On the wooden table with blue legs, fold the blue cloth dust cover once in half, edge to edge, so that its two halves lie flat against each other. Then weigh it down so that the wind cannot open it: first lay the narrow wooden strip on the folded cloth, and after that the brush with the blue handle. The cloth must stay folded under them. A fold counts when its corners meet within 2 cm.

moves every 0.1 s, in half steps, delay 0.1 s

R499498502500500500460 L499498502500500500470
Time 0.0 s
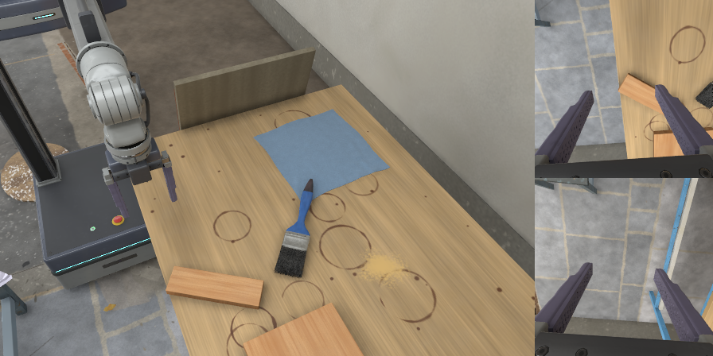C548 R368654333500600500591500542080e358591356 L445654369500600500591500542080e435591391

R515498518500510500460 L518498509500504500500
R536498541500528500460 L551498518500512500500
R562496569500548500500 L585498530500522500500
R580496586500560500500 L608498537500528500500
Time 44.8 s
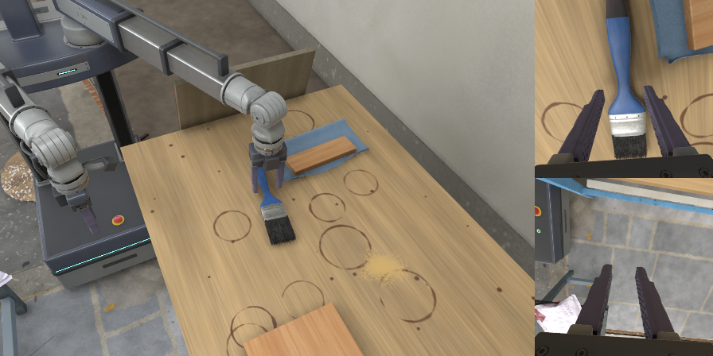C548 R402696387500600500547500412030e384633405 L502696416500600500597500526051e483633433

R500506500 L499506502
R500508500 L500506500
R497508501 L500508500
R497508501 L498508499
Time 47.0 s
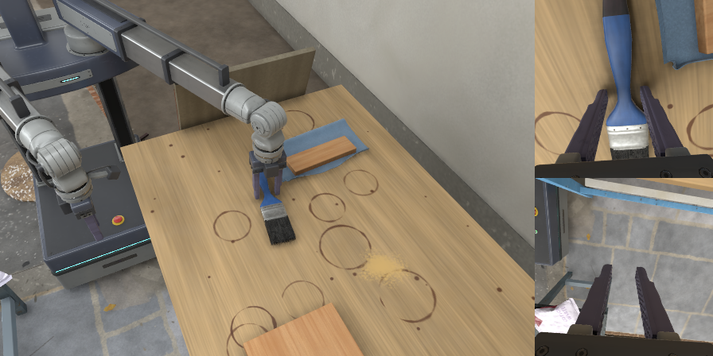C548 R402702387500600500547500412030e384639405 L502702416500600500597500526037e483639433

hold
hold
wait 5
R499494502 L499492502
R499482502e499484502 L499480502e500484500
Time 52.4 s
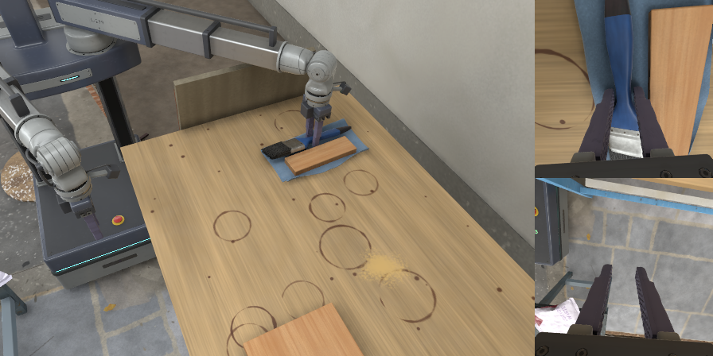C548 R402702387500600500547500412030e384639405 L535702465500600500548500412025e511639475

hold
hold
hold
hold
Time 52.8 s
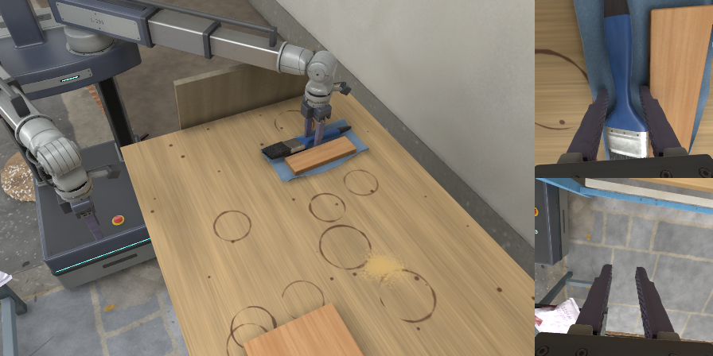C548 R402702387500600500547500412030e384639405 L535702465500600500548500412040e511639475

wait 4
L500496500
hold
hold
hold
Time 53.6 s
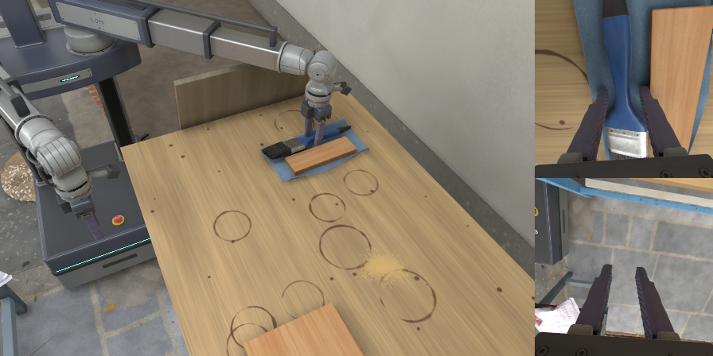C548 R402702387500600500547500412030e384639405 L535702465500600500548500412040e512639475

R498494499 L497492501
R498482499e499484502 L497480501e497484501
R497466501e499468502 L498464499e497468501
R497452501e499458502 L498450499e498458499
R497440501e499452502 L498438499e498452499
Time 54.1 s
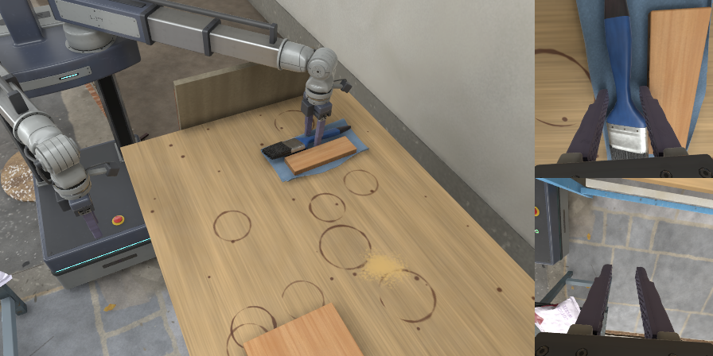C548 R402699387500600500547500412030e384636405 L535699465500600500548500412040e512636475

R498438499e500452500 L498436499e497452501
R500438500e500452500 L500436500e497452501
R500438500e500454500 L498436499e497454501
R498438499e499454502 L497436501e497454501
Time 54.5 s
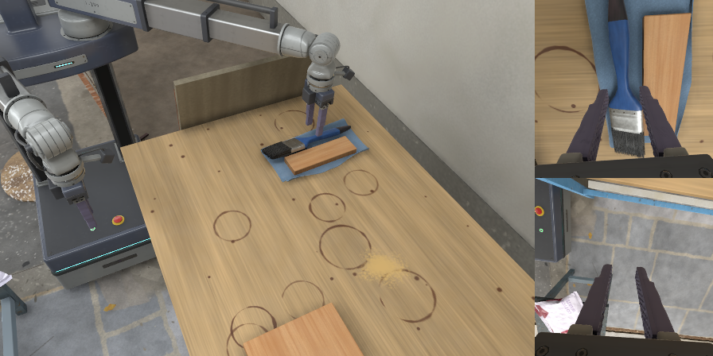C548 R402688387500600500547500412030e384626405 L535689465500600500548500412040e512626475

R498436499e499454502 L497436501e497454501
R497438501e499452502 L497436501e497452501
R497438501e499452502 L498436499e498452499
R497444501e499454502 L498444499e498454499
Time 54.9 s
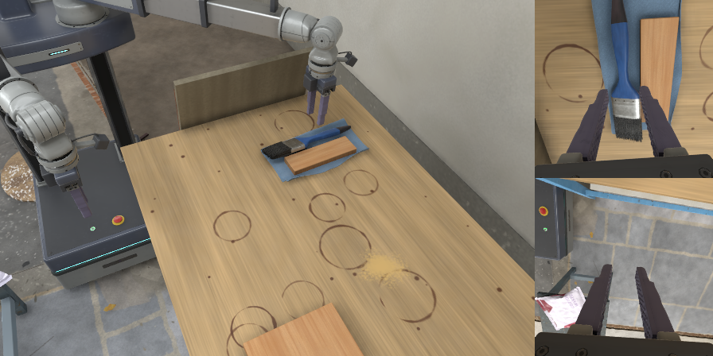C548 R402678387500600500547500412030e384616405 L535679465500600500548500412040e512616475

R498456499e500458500 L498456499e498458499
L498474499
hold
hold
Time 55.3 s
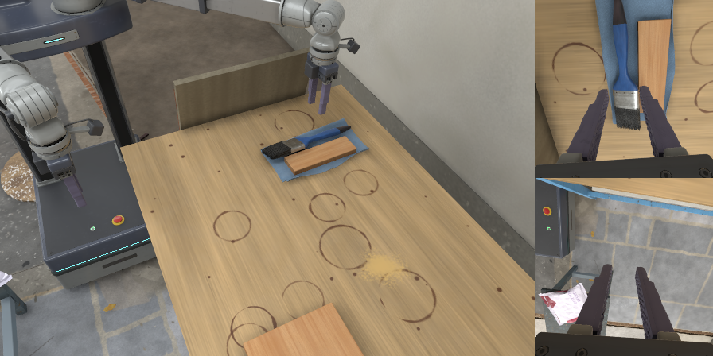C548 R402670387500600500547500412030e384608405 L535671465500600500548500412040e512608475

hold
hold
hold
R498506499e499508502 L499504502e497508501
R498520499e499522502 L499518502e497522501
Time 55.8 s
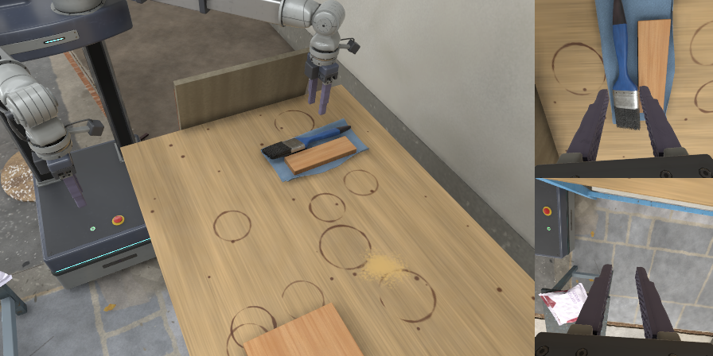C548 R402671387500600500547500412030e384608405 L535671465500600500548500412040e512608475

R498538499e499536502 L497536501e497536501
R497552501e499546502 L498550499e498546499
R497560501e499548502 L498560499e498548499
R498558499e499548502 L498558499e498548499
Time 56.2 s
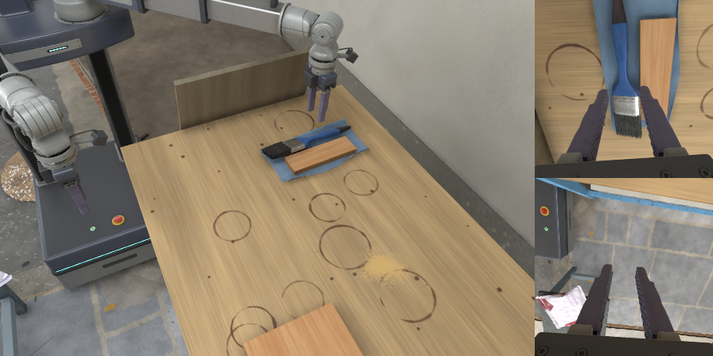C548 R402679387500600500547500412030e384614405 L535679465500600500548500412040e512614475

R500558500e500548500 L498558499e498548499
R498558499e500546500 L498558499e498546499
R497558501e499548502 L498556499e497548501
R498548499e499548502 L497548501e497548501
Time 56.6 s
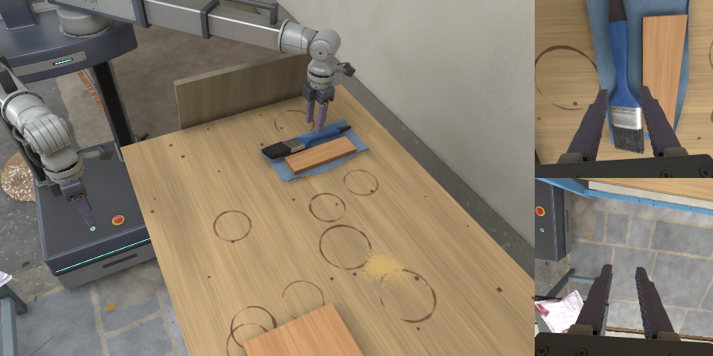C548 R402689387500600500547500412030e384625405 L535689465500600500548500412040e512625475

R498532499e499534502 L497532501e497534501
hold
R497498501
hold
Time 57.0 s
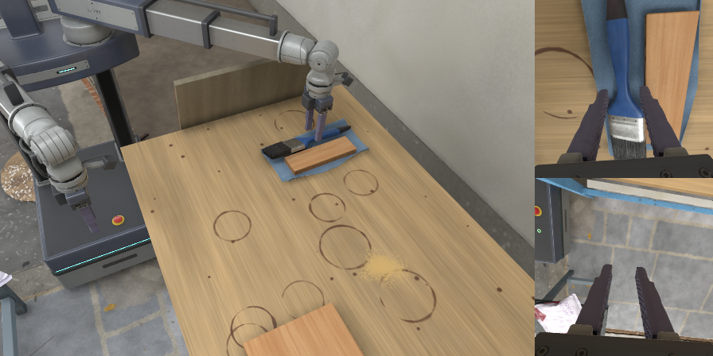C548 R402694387500600500547500412030e384632405 L535694465500600500548500412040e512632475

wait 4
R498502499 L498500499
R498504499 L498502499
R498506499 L498504499
R500506500 L500504500
